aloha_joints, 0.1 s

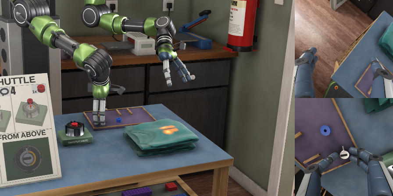R joints -17 27 47 33 -97 55, 532 -24 888, 0 -1 -100, 76 -65 0, 26, tips 0 -22 146, 12 21 147, -12 21 146. L joints 24 -5 99 50 -70 70, 545 320 984, 53 11 -84, 36 -93 10, 126, tips 0 75 145, 12 -74 147, -12 -74 147. Torso joints 814. Base. Camera 1860 -840 1497, -75 58 -32, 60 80 3
[0.411, -0.089, 1.729, 0.874, -1.223, 1.216, 1.00, 0.000, 0.075, 0.145, 0.012, -0.074, 0.147, -0.012, -0.074, 0.147, -0.294, 0.478, 0.820, 0.569, -1.699, 0.953, 0.21, 0.000, -0.022, 0.146, 0.012, 0.021, 0.147, -0.012, 0.021, 0.146, 0.814, 0.000, 0.000, 0.000]

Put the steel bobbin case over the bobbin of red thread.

[0.411, -0.089, 1.729, 0.874, -1.223, 1.216, 1.00, 0.000, 0.075, 0.145, 0.012, -0.074, 0.147, -0.012, -0.074, 0.147, -0.294, 0.481, 0.815, 0.569, -1.696, 0.951, 0.19, 0.000, -0.019, 0.146, 0.012, 0.019, 0.147, -0.012, 0.019, 0.146, 0.814, 0.000, 0.000, 0.000]
